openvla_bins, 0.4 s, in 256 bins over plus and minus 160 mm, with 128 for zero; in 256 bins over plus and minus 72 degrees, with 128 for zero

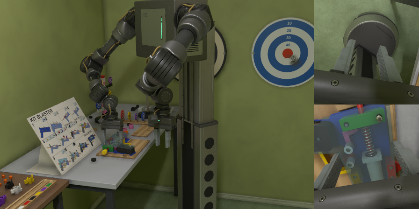R -234 193 1915, 2 97 25, -96 -5 28, 83. L 23 162 1498, 3 97 25, -83 -12 54, 37. Base. Camera 716, -3 -97 -25

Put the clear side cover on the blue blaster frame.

128 126 128 128 128 128 228 128 128 128 128 128 128 87 128 128 128
